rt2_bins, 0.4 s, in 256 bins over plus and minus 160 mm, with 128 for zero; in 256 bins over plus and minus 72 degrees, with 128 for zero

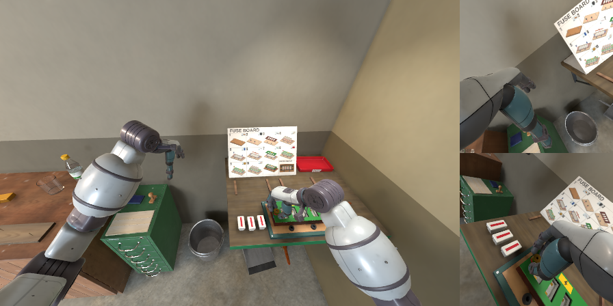R 534 -171 74, -1 0 -100, 81 59 -1, 23, tips 24 37 153, 34 81 154, 8 81 154. L 649 298 210, 0 0 -100, -100 0 0, 119, tips 21 13 152, 30 -130 154, 6 -130 154. Base. Camera 139 7 684, 79 6 -61, 8 -100 0

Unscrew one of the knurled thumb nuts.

0 128 130 128 127 127 59 201 127 127 128 128 128 128 129 129 128 128 128 128 128 128 128 0 128 128 128 128 128 128 128 128 128 128 128 128
